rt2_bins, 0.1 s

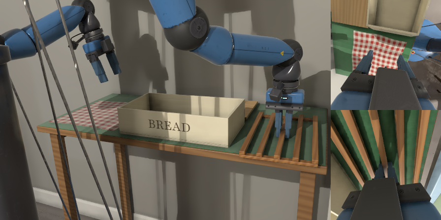R 442 -480 775, 0 0 -100, 3 -100 0, 13. L 418 78 928, 14 -25 -96, -99 0 -14, 71. Base. Camera -455 -566 1124, 85 43 -30, 44 -90 -6

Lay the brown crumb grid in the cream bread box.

0 128 128 140 128 128 128 255 128 128 128 128 128 128 62 128 128 128
